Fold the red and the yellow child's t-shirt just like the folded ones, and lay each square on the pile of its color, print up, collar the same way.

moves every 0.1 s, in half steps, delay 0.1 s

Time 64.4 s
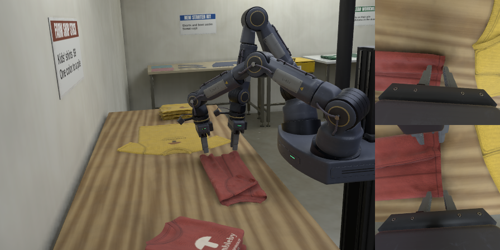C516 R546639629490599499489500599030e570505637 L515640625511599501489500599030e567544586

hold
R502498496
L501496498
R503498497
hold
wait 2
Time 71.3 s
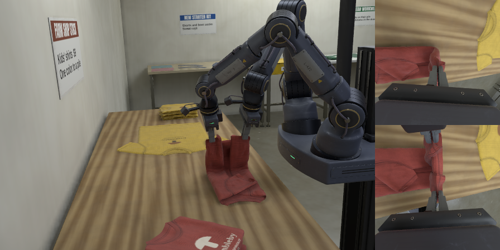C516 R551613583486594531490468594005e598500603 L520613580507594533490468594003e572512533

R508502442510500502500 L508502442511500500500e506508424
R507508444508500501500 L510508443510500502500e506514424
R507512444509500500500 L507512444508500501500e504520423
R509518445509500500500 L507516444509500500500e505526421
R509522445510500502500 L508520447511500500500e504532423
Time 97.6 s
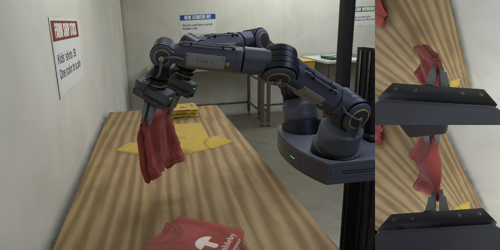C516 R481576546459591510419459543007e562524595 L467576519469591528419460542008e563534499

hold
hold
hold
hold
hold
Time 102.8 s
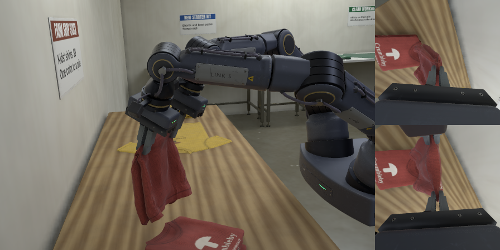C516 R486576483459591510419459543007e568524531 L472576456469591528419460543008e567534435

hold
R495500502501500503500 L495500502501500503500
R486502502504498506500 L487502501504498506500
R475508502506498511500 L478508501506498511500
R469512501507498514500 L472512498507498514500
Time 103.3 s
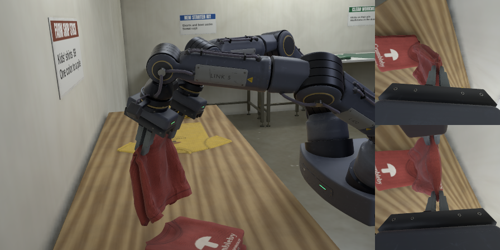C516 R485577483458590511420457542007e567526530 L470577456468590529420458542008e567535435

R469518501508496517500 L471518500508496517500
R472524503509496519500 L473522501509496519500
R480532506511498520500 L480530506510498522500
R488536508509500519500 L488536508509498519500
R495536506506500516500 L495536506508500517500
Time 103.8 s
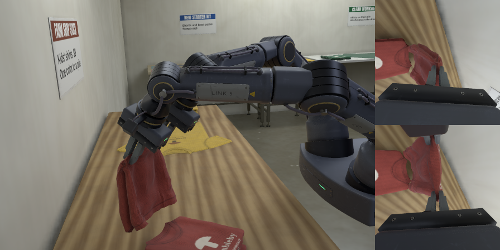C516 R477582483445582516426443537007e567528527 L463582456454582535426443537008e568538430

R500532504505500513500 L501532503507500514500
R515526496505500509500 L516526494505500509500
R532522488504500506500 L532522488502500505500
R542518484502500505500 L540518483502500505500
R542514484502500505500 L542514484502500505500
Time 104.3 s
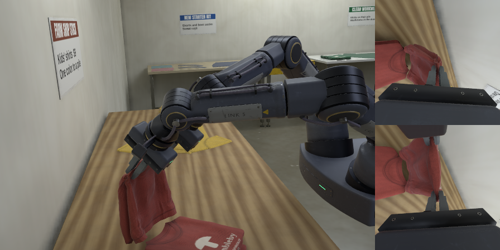C516 R479591482436575520433434534007e573527522 L466591454446575539433434534008e576539419

R540514483 L540514483
R540514485501500503500 L538512484501500503500
R540514485501500503500 L538512484503500503500
R540512485503500503500 L540512483503500503500
R540514483503500503500 L540514483501500503500
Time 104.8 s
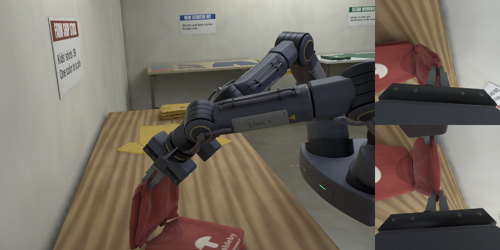C516 R489595477434572521435431533007e580526518 L475595450443572540435431532008e586537412

R539516482 L538516484501500503500
R537518486501500503500 L537518486501500503500
R534518487501500503500 L535518485503500503500
R532518488501500503500 L533518486
R527516488501500503500 L527516488501500503500
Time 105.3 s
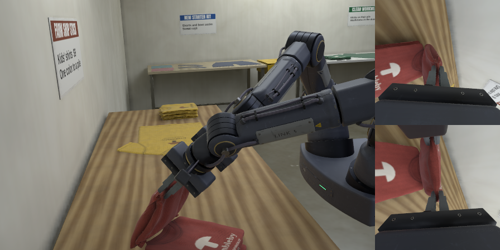C516 R498600473433570522437429532007e585526514 L484600445442570541437429531008e592537408

R523514493501500503500 L520512494
R517510497 L515508496
R509504500 L509504500
hold
hold
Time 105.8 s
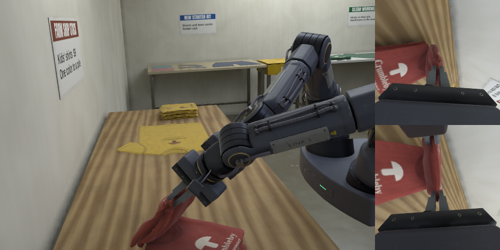C516 R502603470431569523438428531007e587527512 L488603443441569541438428531008e596538405

hold
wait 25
R506500501 L507500499501500503500
R512504499501500503500 L512504497
R518510495 L518510495
R523516493501500503500 L520514494501500503500
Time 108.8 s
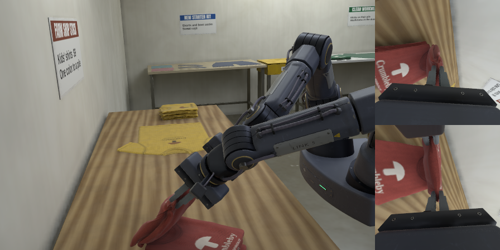C516 R504604470431569523438428531007e588527511 L490604442440569542438428531008e598538404

R526520492501500503500 L525518489
R529522489 L529522489501500503500
R529524489501500503500 L529524489501500503500
R529526489501500503500 L529526489503500503500
R526526490503500503500 L526526490
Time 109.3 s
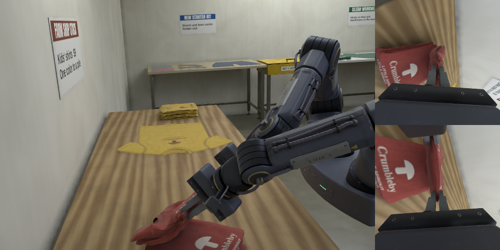C516 R510610467430567523440426530007e592530507 L496610439439567542440426530008e603541400

R526528490 L526526490501500503500
R524526491501500503500 L524526491500500504500
R526528492500500504500 L524528491
R524530491 L524530491501500503500
R524532491501500503500 L524530491501500503500
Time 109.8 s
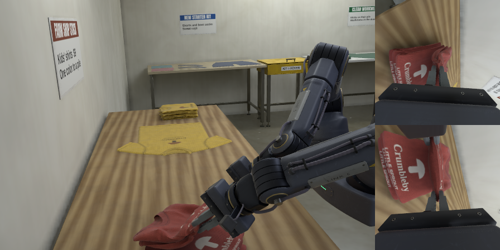C516 R517618463428565524442424529007e597536502 L503618436437565543442424529008e609547395

R524530491 L524532491
R523532493 L524532491
R521532492 L521532492
R521532492 L520532494
R519530493 L519530493
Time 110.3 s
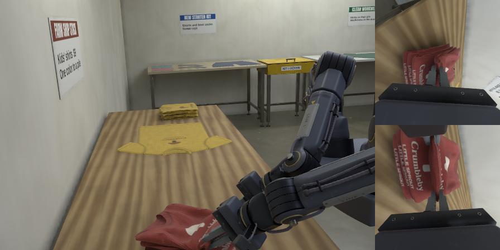C516 R521626461427564525442424529007e599540498 L507626433437564543442424529008e613553393

R518526495 L518526495
R512518497 L512518497
R509514500 L509514500
L504506500
L504502502500500500500
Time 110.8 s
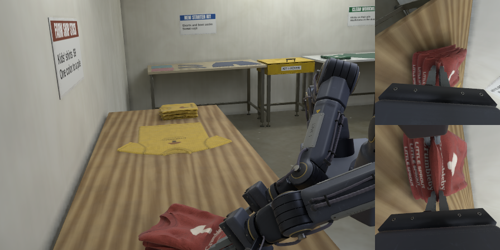C516 R524632459427564525443424529007e601544496 L510632432436564543442423529008e615557391

L502500501
L502500501
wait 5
R504500500 L504500500
R509500500 L508500497
R512498499 L511500496
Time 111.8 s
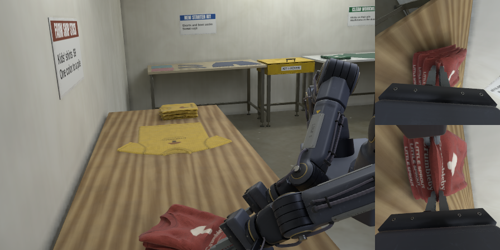C516 R524632459427564525442424529007e601545496 L511632432436564543443423529008e616558391

R510498498 L511500496
R507498499
hold
L504500502
hold
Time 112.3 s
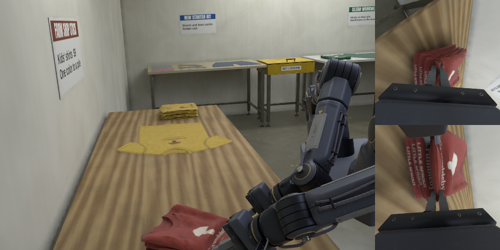C516 R526632459427564525442424529007e602545496 L512632431436564543443423529008e617558390

hold
R501498503500500500505 L504500502500500500504
R498498504500500500508 L501500503500500500508
L498498504
R498496504500500500515 L498496504499500497514
R501498503 L498494504
R501496503 L504496502
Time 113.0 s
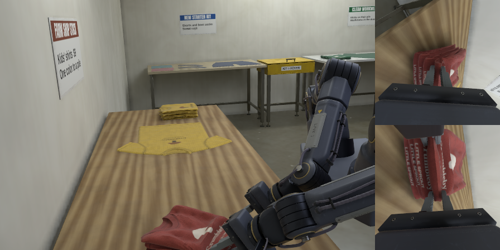C516 R526631459427564525443423529022e601545496 L511631432436563543443423529021e617558390

R501494503 L504494502
hold
hold
hold
hold
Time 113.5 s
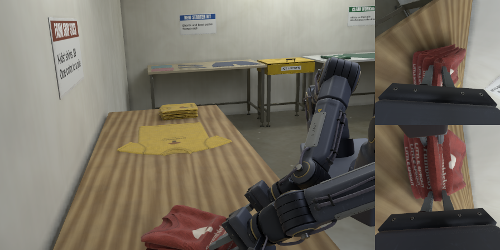C516 R526631459427564525442424529022e601544496 L512631431437564543442423529022e617557391

R507496499 L507498499
R515494496500500500503 L515494496500500500503
R524488491500500500503 L524488491
R530482487 L529482489500500500504
R535476485497500497500 L535478485497500497500
R538472484495500491500 L538472484495500491500
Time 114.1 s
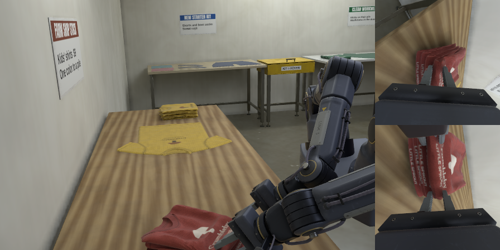C516 R529629457427564525442424529025e604543496 L516629429437564543442424529026e621556390

R534468487494500489500 L534466489494500489500
R529464489491500485505 L527462488493500486505
R520460494490500483500 L521458492492500483500
R515456496490500483503 L515456496491500481503
R512452497491500481500 L512452497489500480500
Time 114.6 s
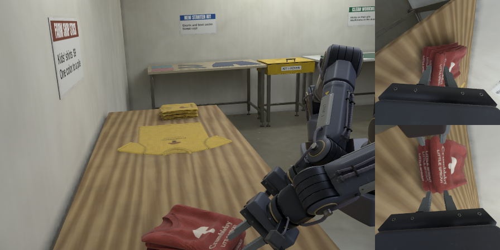C516 R537621453435573521434432533030e604534500 L523621426444573540434432532031e625542395

R512452497491500481504 L512452497489500480503
R508450497489500480500 L508450497489500480500
R506452501489500480503 L504454500491502481504
R501452503489500480500 L501452503489502480500
R500454504489500480503 L500454504489500480500
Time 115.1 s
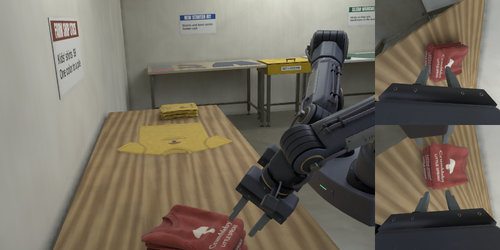C516 R539608452449585514424448538040e597525509 L525609424458585533424448538041e622527404

R498458505491500481500 L498456505491500481500
R497460503490500483500 L497460503492500483504
R496472505494500489500 L497472503492500488500
R498482505497500492500 L498480504495500491500
R501488503498500495500 L500488504
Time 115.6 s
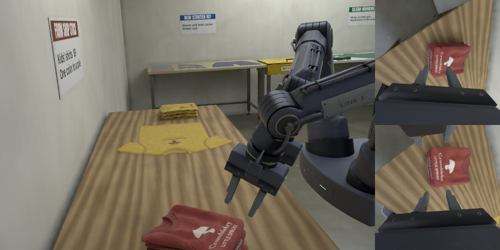C516 R538599452463593507417464542043e590520517 L524599425472593526417464542045e616520410

R501494503
hold
hold
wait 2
R503500503 L502500505
hold
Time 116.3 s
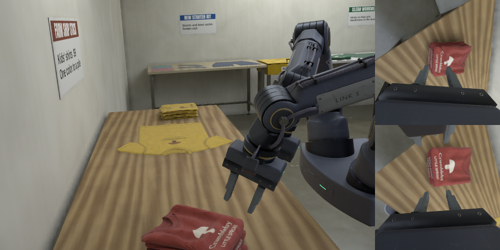C516 R538597453465594506416466542043e589519518 L524597425474593525416465542045e615520411

hold
hold
B500499500
B500495500
B500489500
B500482500
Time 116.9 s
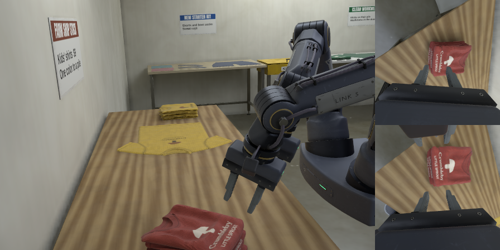C516 R538598453465593506416466542043e589519519 L524598426474593525416465542045e615520411

B500476500
B500471501
B500466501
B500460500
B500454500
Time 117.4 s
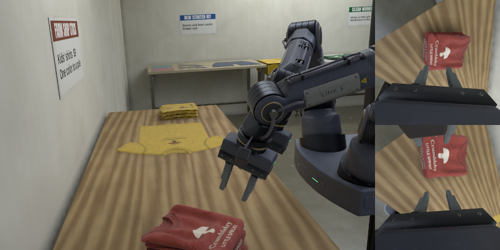C516 R537598468465593506416466542043e588519531 L523598441474593525416465542045e613520424

B500450501
B500445501
B500441500
B500438500
B500433501
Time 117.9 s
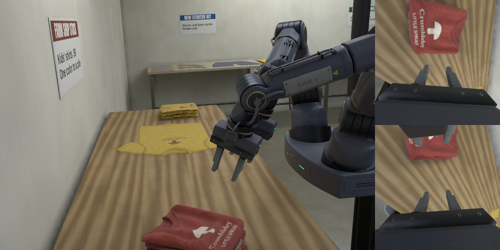C516 R534597495465594506416466542043e585519558 L520598468474593525416465542045e611520450

B500429501
B500429501
B500427501
B500425501
B500422500
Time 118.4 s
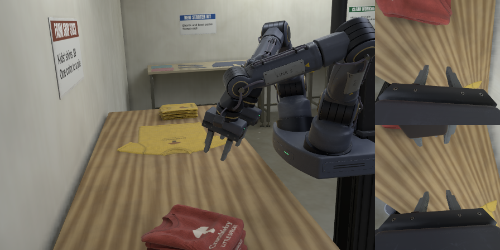C516 R530598535465593506416466541043e581519601 L516598508474593525416465541045e607520494

L502496505 B500421500
B500421501
B500421501
B500424501
B500425501
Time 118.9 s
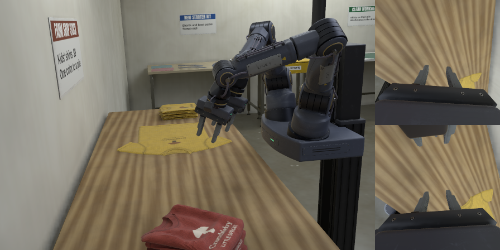C516 R526597572465594505416466541043e577519633 L512597545474593525416465542045e603520526

B500427501
B500428500
B500430500
B500433501
B500438501
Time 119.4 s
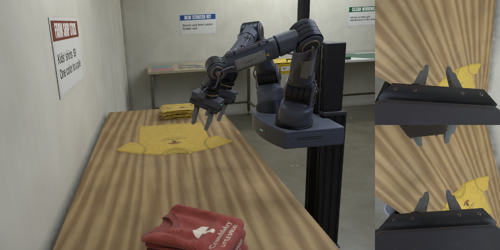C516 R522597608465594505415466541043e573519671 L508598581474593525416466541045e599520564

B500440501
B500445500
B500450500
B500455501
B500461501
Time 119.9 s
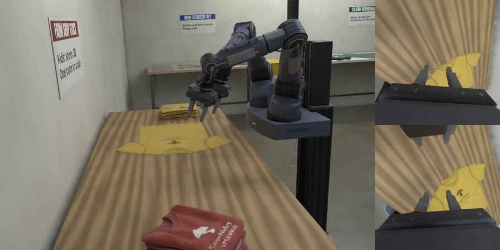C516 R518597639465594505415466541043e569519705 L505598612474593525416465541045e596520598

B500466500
B500471500
B500476500
B500483500
B500490500
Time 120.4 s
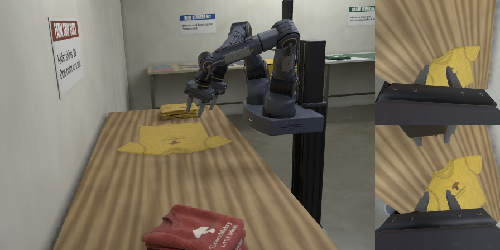C516 R517598652465594505415466541043e567519717 L503598625474593525416465541045e594520610

hold
hold
hold
hold
hold
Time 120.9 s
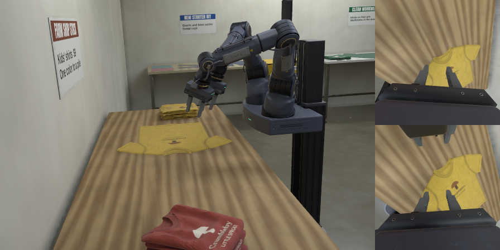C516 R517598653465594505415466541043e567519720 L503598626474593525416465541045e594520613

hold
hold
R496498514 L498498504
R490498528501498498500 L493498506498498499500
R481498546499494497500 L487500510496496498500
R478500558500494496500 L482500512497494497500
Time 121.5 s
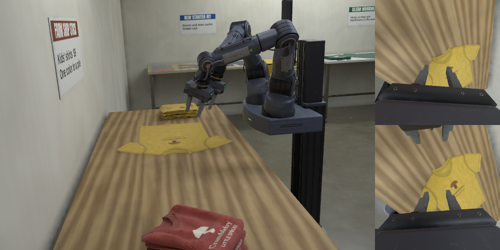C516 R515598657466594505415466540043e566517723 L502598627474594524415466541045e592520613

R470502572500492496500 L478502514495492496500
R467502577501492494500 L476504514495492496500
R466502581501492494500 L476506515495492498500
R467504579502492496500 L474506515495492498500
R465506578502490496500 L474508515493492497500
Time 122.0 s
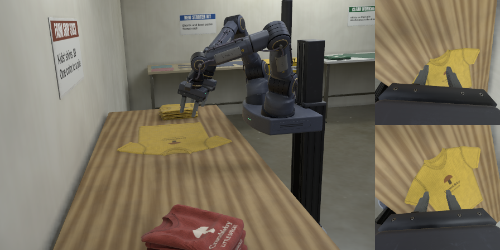C516 R507598676470595503410471534043e560510738 L496599630476595518411470536045e584522615

R466506577501490494500 L476510514494492495500
R465508578501492494500 L476512515495492496500
R466508575501492494500 L476512515495492496500
R466508575500492496500 L476514515495492498500
R465510574500492496500 L473514516495492498500
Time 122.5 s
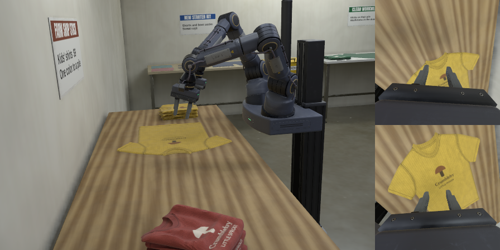C516 R498600693474597501407475527043e555508749 L490602633478597513408475531045e577523616

R465512572501490494500 L475516517495492496500
R466512570502490495500 L476516515495492496500
R469512569502492495500 L477518516494492495500
R469512569500492496500 L477518516493492497500
R466512570500492496500 L477520516495492498500
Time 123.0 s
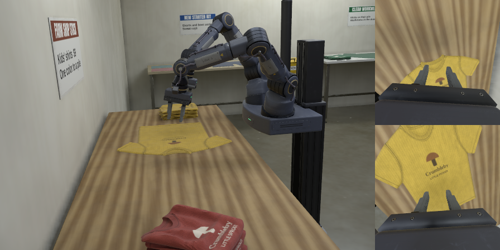C516 R489604711479598500404479519043e550508760 L483607636481598507405480525045e568527620

R466514566500492496500 L476520515495492498500
R468516562501492494500 L477520516495492496500
R467516564501490494500 L476520515495492496500
R470516563501490494500 L477520516495490496500
R468518562500492496500 L477522518495490496500
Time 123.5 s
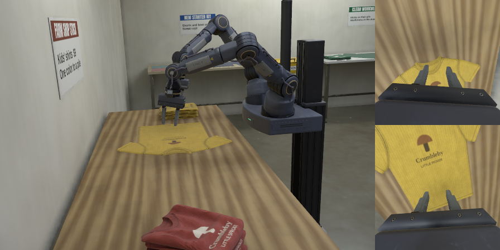C516 R479608729485599499402485510043e543512772 L475613640485599501403485519045e557532625

R466522561502492495500 L477522518497490497500
R465524559502492495500 L477524516500490496500
R465530554501492494500 L480530515501488494500
R462536551500492496500 L479532517501488494500
R457542551502492495500 L478536519501488494500
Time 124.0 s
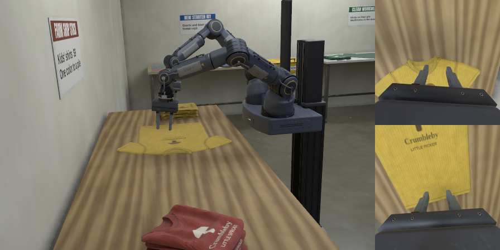C516 R471614743490599499401490503043e537517777 L470619644489599499401490510045e549537629

R457544547502492495500 L478536519502490496500
R455550546501494494500 L480540520502490495500
R454554545500494496500 L479542517501488494500
R453556542502492496500 L479544517501488494500
R454556539502492495500 L479546517500488496500
